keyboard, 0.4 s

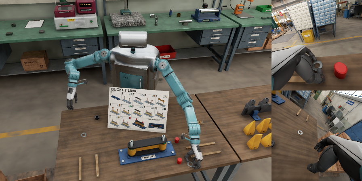R -440 995 1080, 0 100 0, -23 0 -97, 57, tips 15 11 124, 24 83 126, 7 83 125. L 354 1120 680, -38 88 -27, -57 0 82, 18, tips 18 -22 107, 17 -68 108, 7 -43 65. Base. Camera 1118, 1 62 79, 100 -2 0

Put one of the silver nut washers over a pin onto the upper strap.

L> r13 x15 index 1 -1 0 middle 0 -1 -1
